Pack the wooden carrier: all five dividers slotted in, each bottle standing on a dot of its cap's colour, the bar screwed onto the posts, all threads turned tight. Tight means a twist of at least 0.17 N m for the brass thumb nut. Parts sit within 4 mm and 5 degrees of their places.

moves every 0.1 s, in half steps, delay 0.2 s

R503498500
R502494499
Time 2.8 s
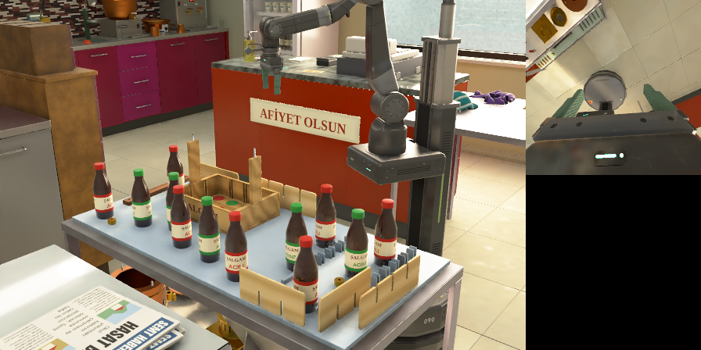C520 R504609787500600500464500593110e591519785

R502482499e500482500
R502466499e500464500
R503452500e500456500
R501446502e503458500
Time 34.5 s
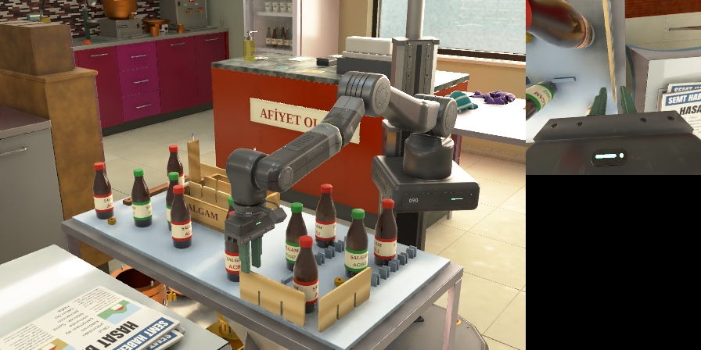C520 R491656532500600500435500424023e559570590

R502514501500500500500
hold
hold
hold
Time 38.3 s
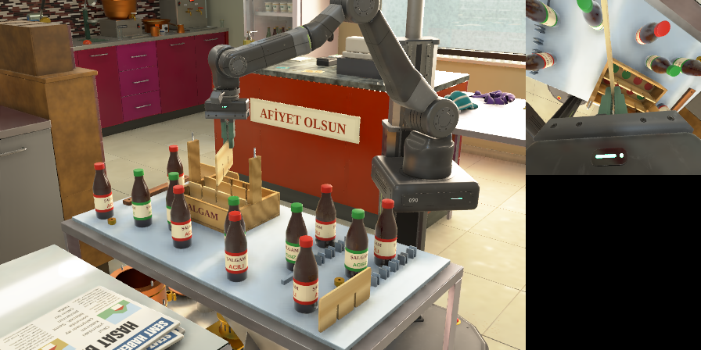C520 R474614628500600499402500518003e559521644

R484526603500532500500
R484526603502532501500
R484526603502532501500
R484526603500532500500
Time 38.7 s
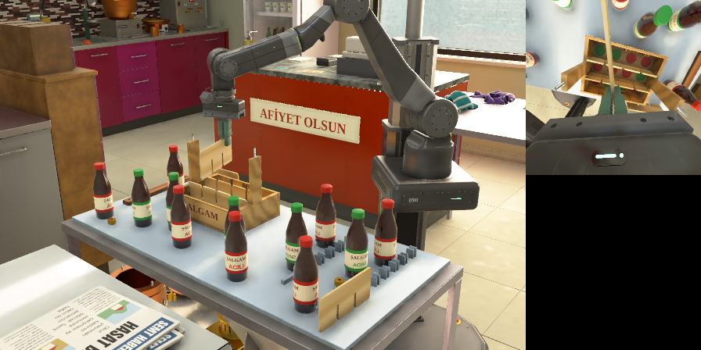C520 R469619651500600499409500541003e555522653

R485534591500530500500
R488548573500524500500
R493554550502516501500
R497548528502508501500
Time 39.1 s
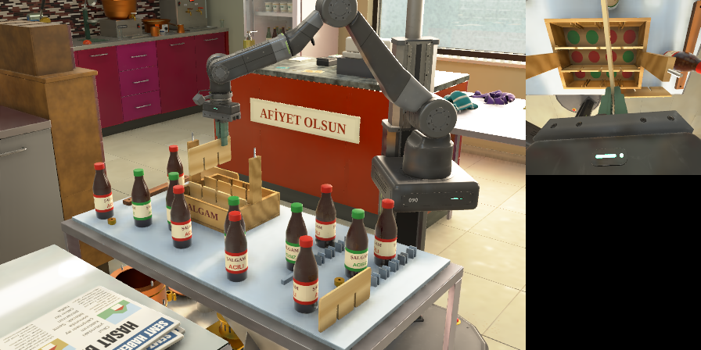C520 R466627672500600499421500561003e549525663

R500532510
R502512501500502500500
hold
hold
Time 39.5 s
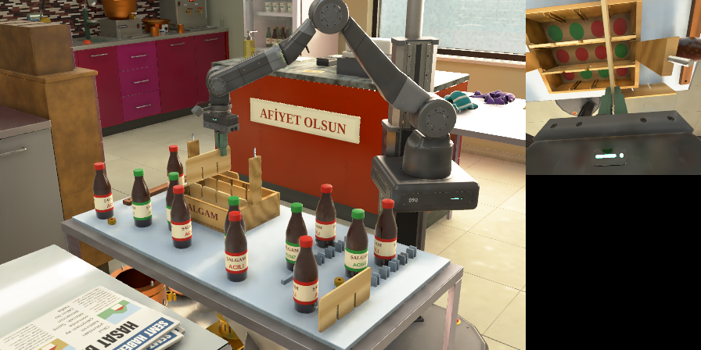C520 R465636677500600500425500566003e544530666

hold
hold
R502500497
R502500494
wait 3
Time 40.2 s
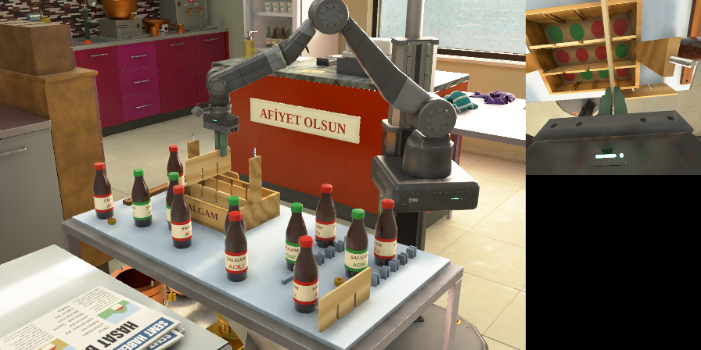C520 R465636677500600500425500566003e544530666

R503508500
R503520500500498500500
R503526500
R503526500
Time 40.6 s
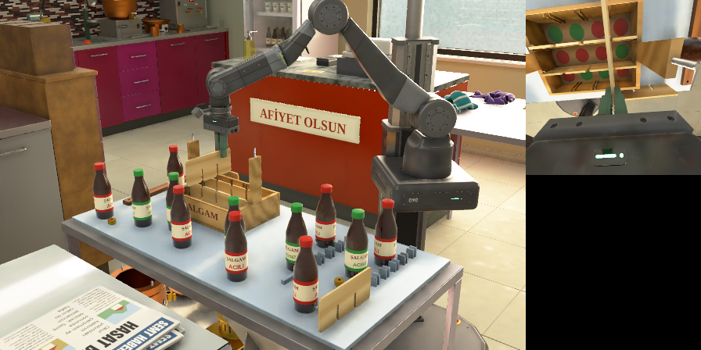C520 R465637677500600500425500566003e544530665

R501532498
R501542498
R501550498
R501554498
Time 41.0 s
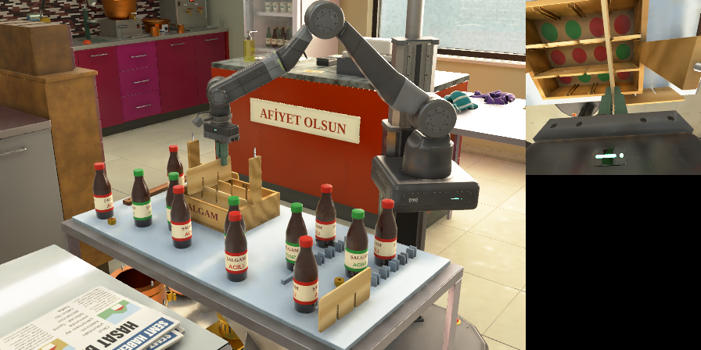C520 R465645677500600500425500566003e541533665

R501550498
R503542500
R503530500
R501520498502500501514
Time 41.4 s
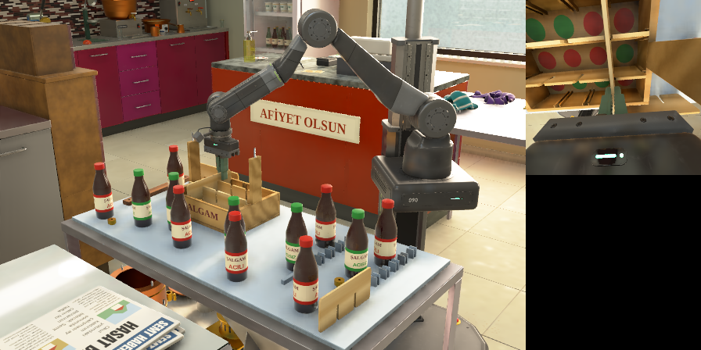C520 R464656677500600500425500566003e537539665

R501508498
R503500500500500500500
R503500500
hold
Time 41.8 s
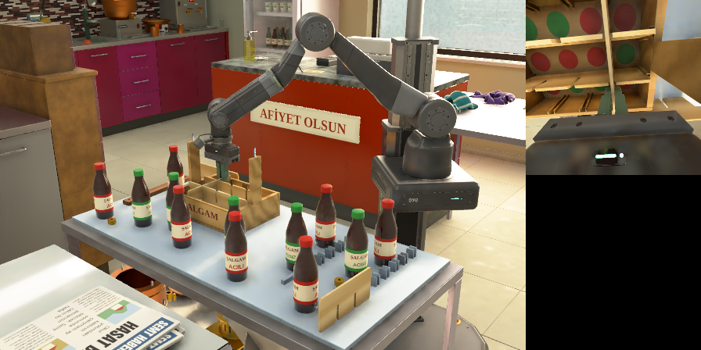C520 R465660677500600500425500566015e535541665

R501498498
hold
hold
R501480498
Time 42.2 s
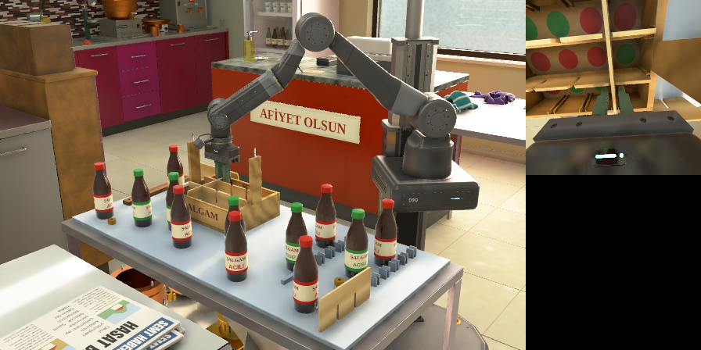C520 R464660677500600500425500566017e535541665

R501460498
R500434503500494500500
R498420509500488500500
R493424520500478500500
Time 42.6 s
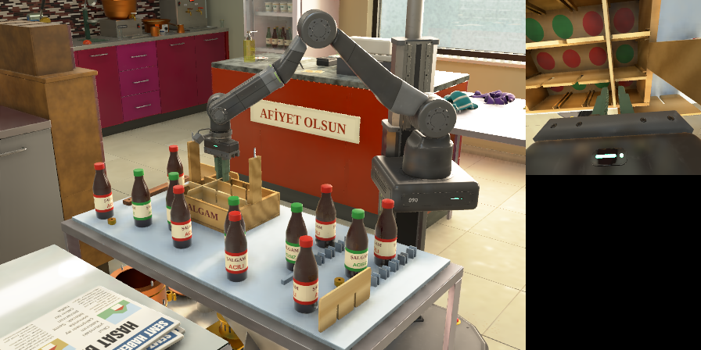C520 R464654677500600500424500565017e536539665

R490442527500468500506
R489464529500464500500
R489478529500464500500
R489488529500464500500
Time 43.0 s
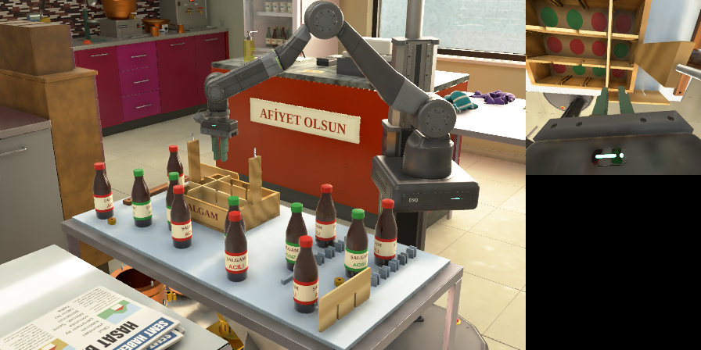C520 R462640681500600500413500549017e541533667

R489494529500464500500
R489498529500464500500
R487502530500464500500
R489502529500464500500
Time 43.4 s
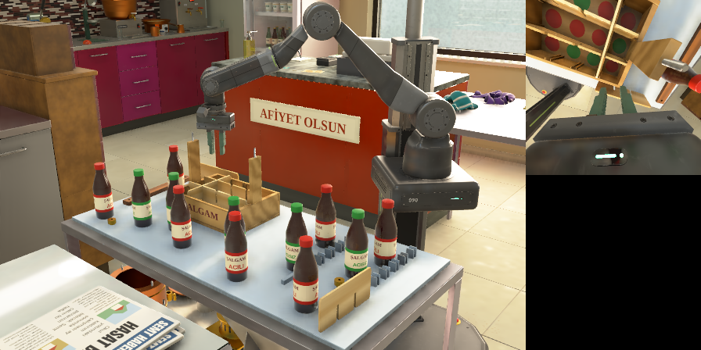C520 R459638688500600500403500524023e540534671

R490502530502464501500
R489502529502464501500
R489504529500464500500
R489504529500464500500
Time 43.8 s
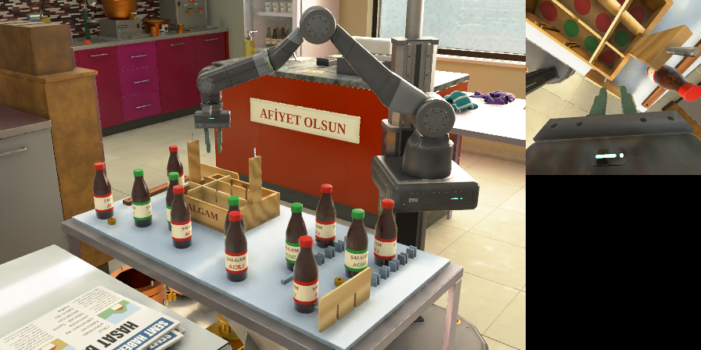C520 R457638695500600500400500496023e538538674

R490502530500466500500
R489502529499464502500
R489502529499464502500
R489502529502464501500
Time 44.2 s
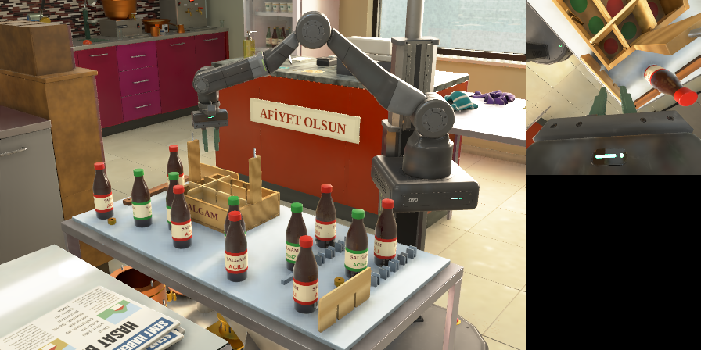C520 R454639702501600500405500469023e535541678

R490504527502464501500
R490506527500464500500
R489512529500466500500
R490526527500466500500
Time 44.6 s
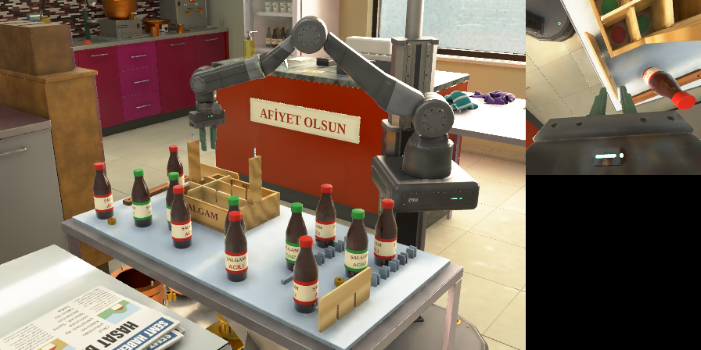C520 R451640708500600500417500444023e533545681

R491538523500468500500
R494542515500478500500
R497538508502490501500
R500520503502496501500
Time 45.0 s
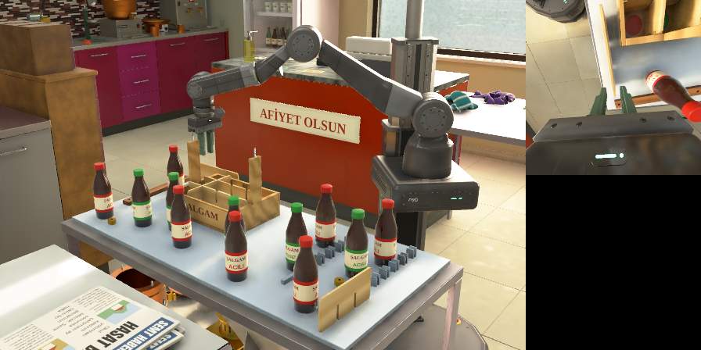C520 R448647714501600500433500425023e529552685

R503506500
hold
hold
R501510498
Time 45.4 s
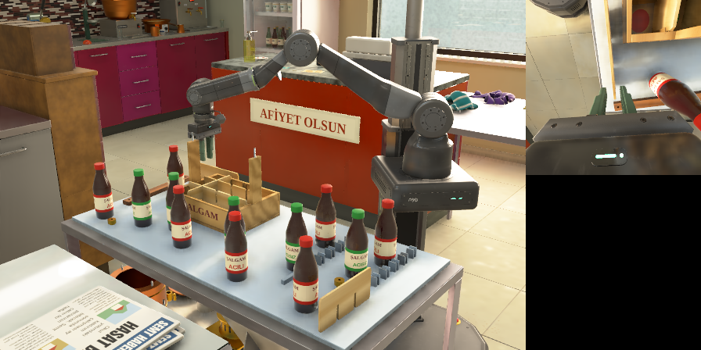C520 R448651715500600500436500423023e528555686

R502522497499502502500
R502532497
R501534498
R501532498
R501526498
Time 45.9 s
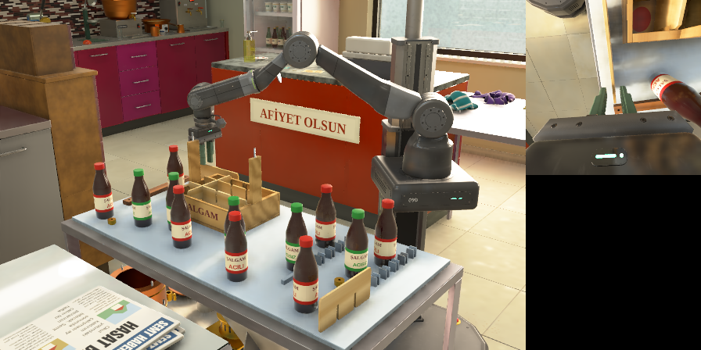C520 R448656715500600500435499424023e527557686

R501514498
hold
hold
R502498497500500500476
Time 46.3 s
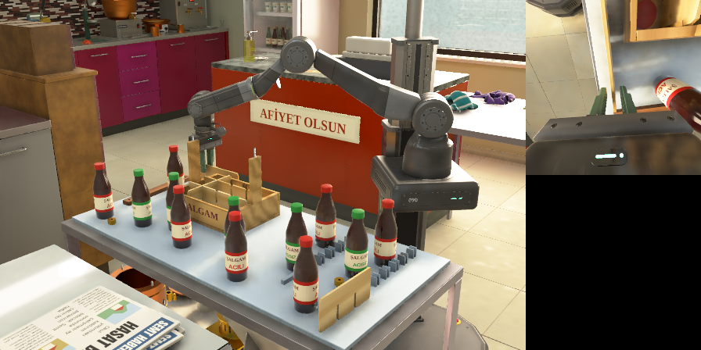C520 R447662715500600500435499424023e525560686

hold
hold
hold
hold
hold
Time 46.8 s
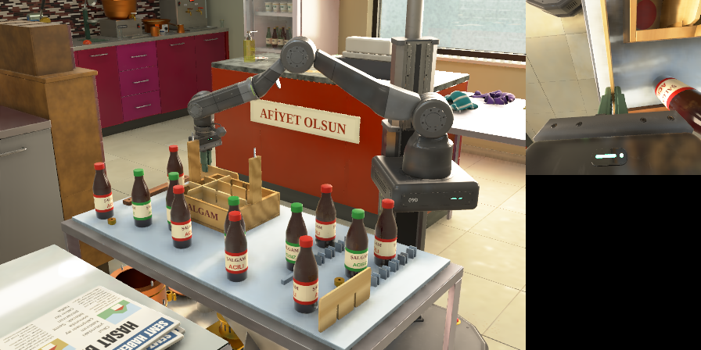C520 R447662715500600499435500424004e525560686

R503494500
R503480500
R502460497500502500500
R504432495
R505410494500504500500
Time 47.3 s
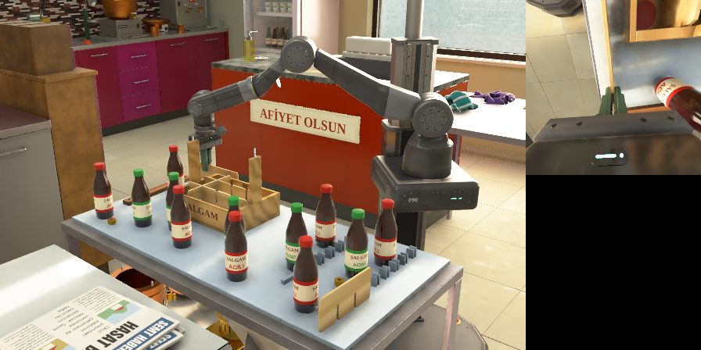C520 R448660715500600499435499424003e526559686

R507398490500508500500
R510398487500512500500
R515414476501520498500
R521434468501528498500
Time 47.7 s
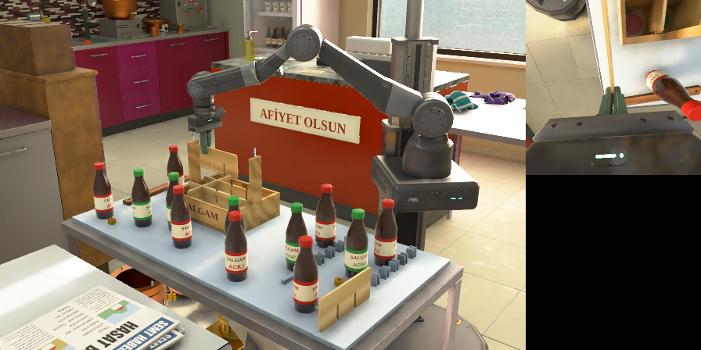C520 R448643714500600499432499426003e530550685

R524458461500532500500
R525478459500534500500
R527490460500536500500
R525496459500536500500
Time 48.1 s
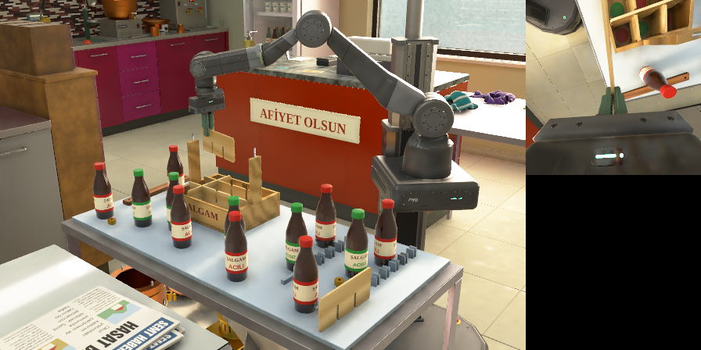C520 R452628708500600500419500441003e536540681

R525498459500536500500
R524496461500536500500
R525496459498536499500
R525496459498536499500
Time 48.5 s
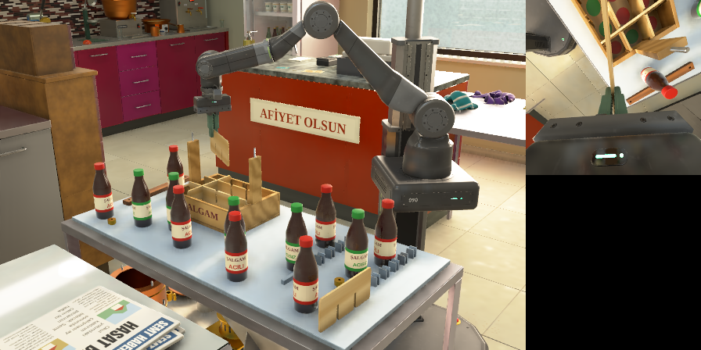C520 R457627699499600500406500465003e541534677

R525498459500536500500
R525496459500536500500
R527496460500536500500
R524496461500536500500
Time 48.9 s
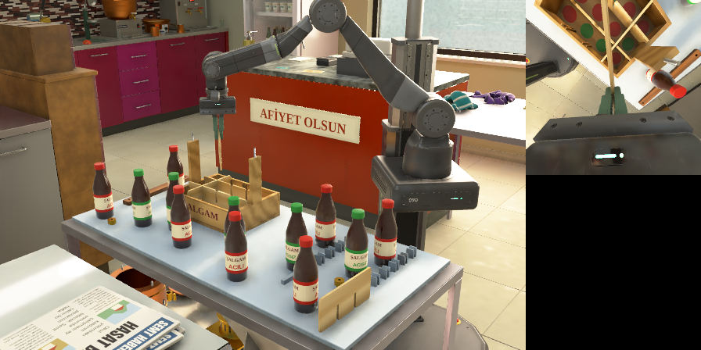C520 R462627691500600500400500493003e545529672

R524496461501536498500
R525496459498536499500
R527496460498536499500
R526498462500536500500
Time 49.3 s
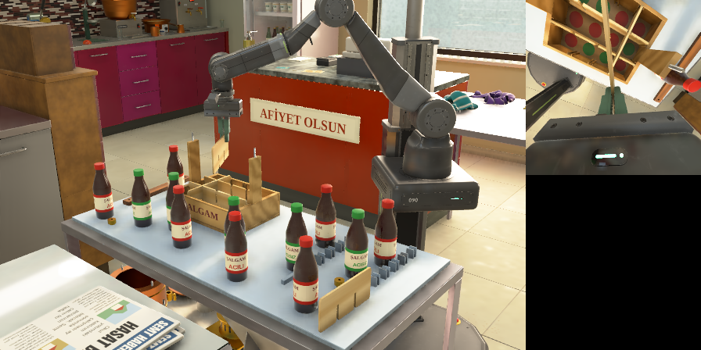C520 R467626682500600500402500520003e549525668

R525500459500536500500
R525504459500536500500
R523520462500534500500
R519536467500530500500
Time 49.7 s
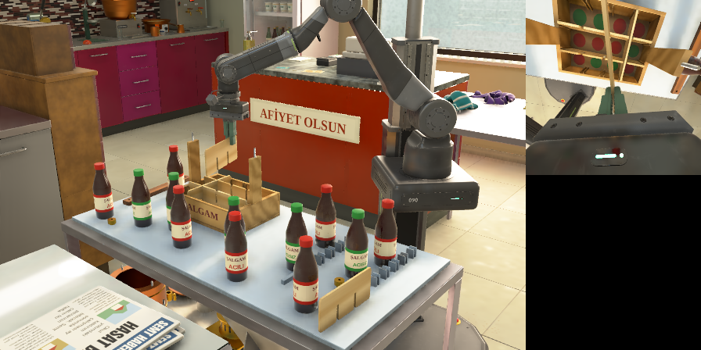C520 R472626673500600500411500547003e553522664

R515542476500520500500
R508536489500510500500
R505522496
hold
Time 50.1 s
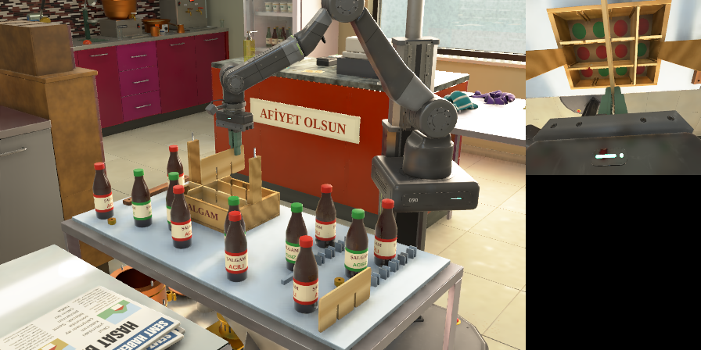C520 R476633667500600500424500565003e553522661

hold
hold
R501508498499502502500
R500520500
R500526500
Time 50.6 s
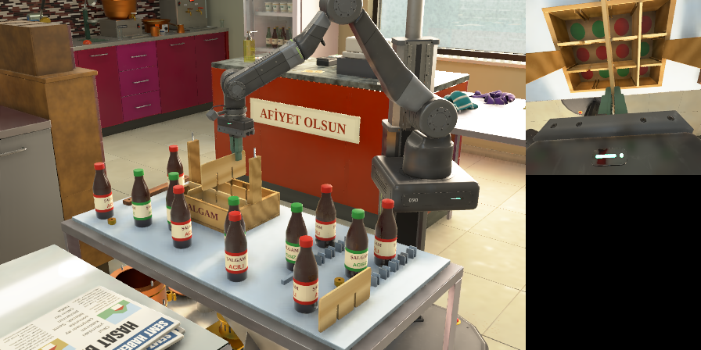C520 R477636666501600500425500566003e552523660

R500526500
R501534498
R503542500
R501550498
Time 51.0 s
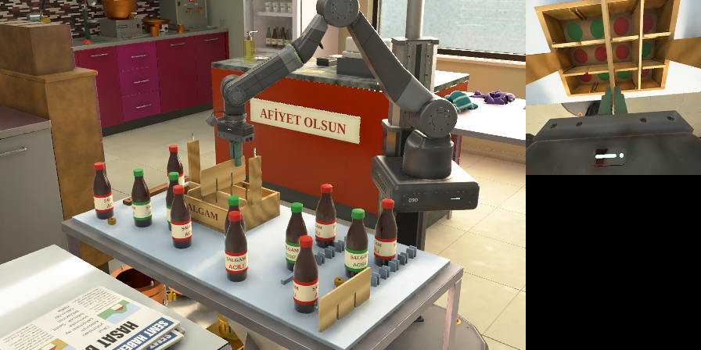C520 R476641666500600500425500566003e549525660

R501554498
R501550498
R503542500
R503530500
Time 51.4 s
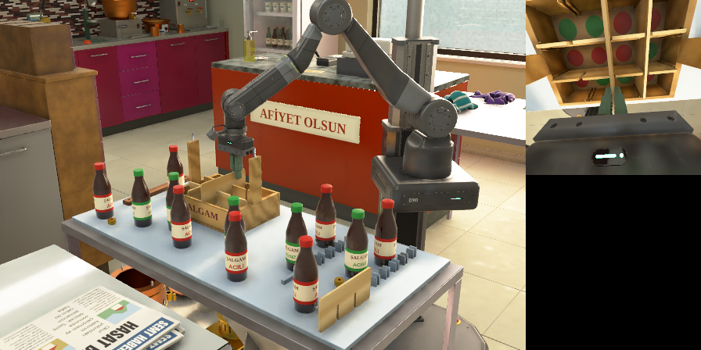C520 R476652666500600500425500566003e544530659

R501520498502500501514
R501510498
hold
hold
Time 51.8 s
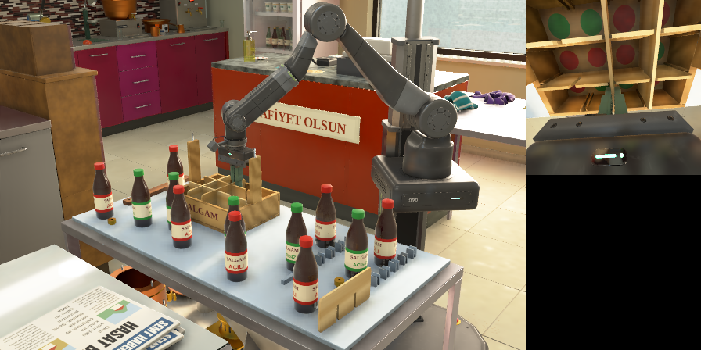C520 R476660666500600500425500566003e541534659

hold
hold
R503480500
R501456498
R504428495
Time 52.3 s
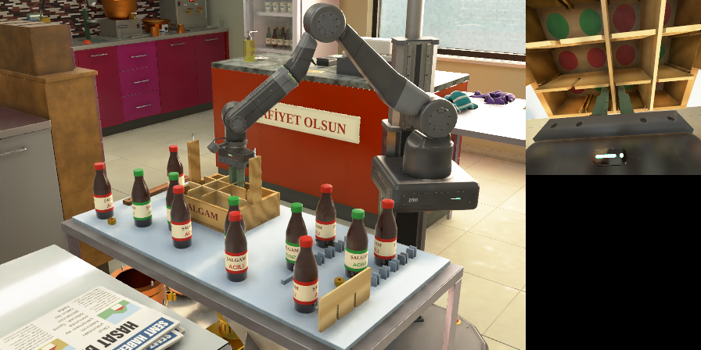C520 R476660666500600500425500566017e541535659

R508410489
R515400476
R522400464500500500506
R527404453
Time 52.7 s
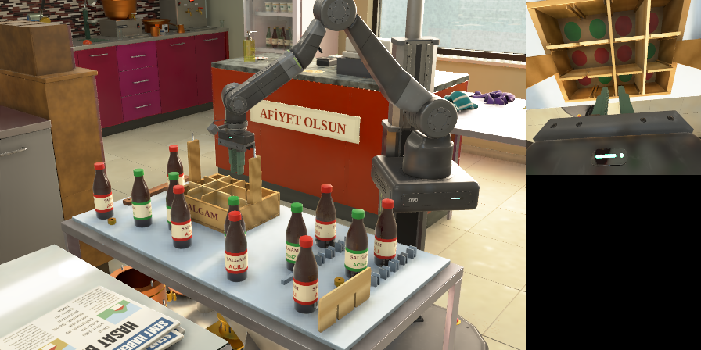C520 R477643664499600500425499566017e548527659

R530410445
R533412442
R534414441
R539428434
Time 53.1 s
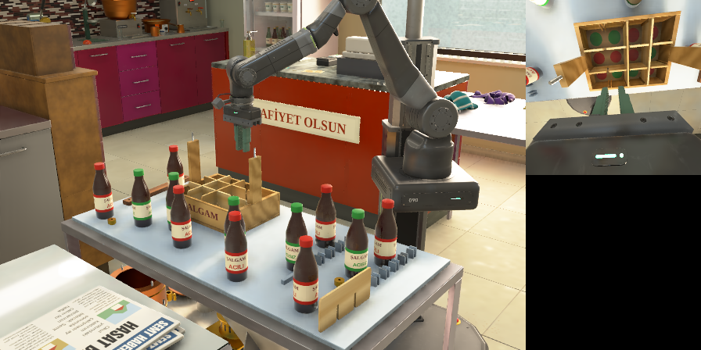C520 R483623654499600500425499566023e561516656

R543450425
R549480414
R553504408
R555518406498502499500
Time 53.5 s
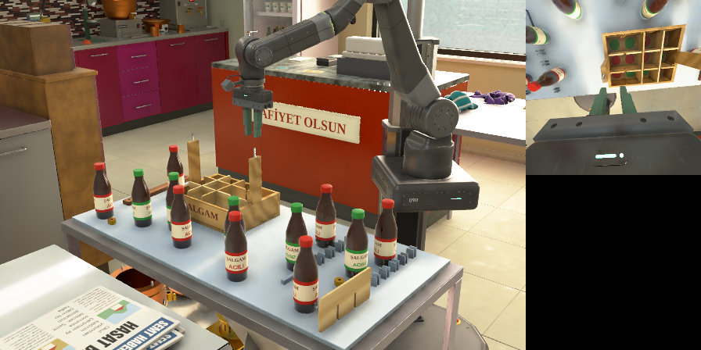C520 R491609638499600500425499566023e573510653

R553522408
R552526406
R553526408
R553526408
